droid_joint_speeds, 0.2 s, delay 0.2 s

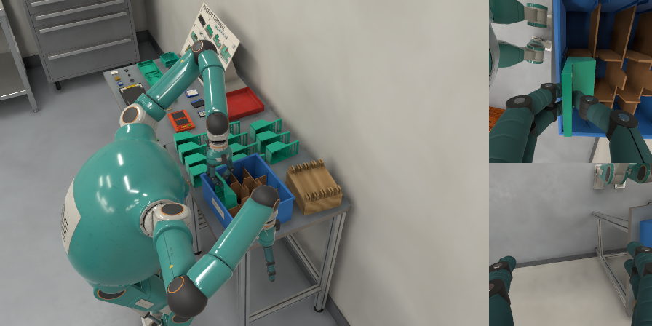R joints 106 124 -54 129 124 -100 -53, 299 -381 1042, -1 0 -100, 0 100 0, 126, tips 0 -75 146, 12 74 147, -12 74 147. L joints 145 50 -89 129 117 -67 -68, 298 -1 970, -2 -9 -100, 99 14 -3, 0, tips 0 7 145, 12 -6 146, -12 -4 146. Torso joints 394. Base. Camera -25 -1134 2201, 24 67 -70, 94 -34 0

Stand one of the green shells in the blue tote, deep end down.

[-0.01, -0.01, 0.00, 0.01, 0.00, 0.01, 0.01, 0.00, 0.000, 0.000, 0.000, 0.000, 0.000, 0.000, 0.000, 0.000, 0.000, -0.10, -0.19, -0.21, -0.04, -0.19, 0.14, 0.06, 1.00, 0.000, 0.000, 0.000, 0.000, 0.000, 0.000, 0.000, 0.000, 0.000, 0.003, 0.000, 0.000, 0.00]
